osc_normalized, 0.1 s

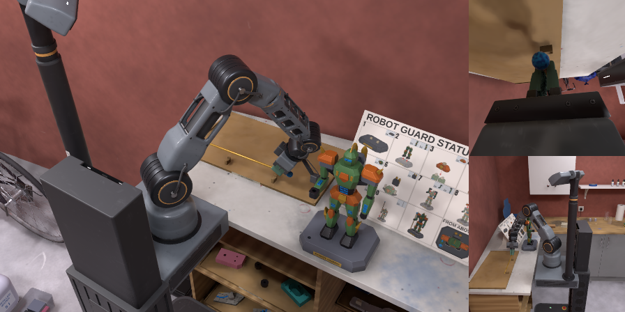R 421 -131 72, 0 50 -87, -100 -4 -2, 6. Base. Camera -615 -714 1121, 62 45 -64, 56 -83 -4

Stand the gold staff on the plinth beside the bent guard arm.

[-0.087, 0.055, 0.061, 0.000, 0.000, 0.000, 1.00, 0.000, 0.000, 0.000]
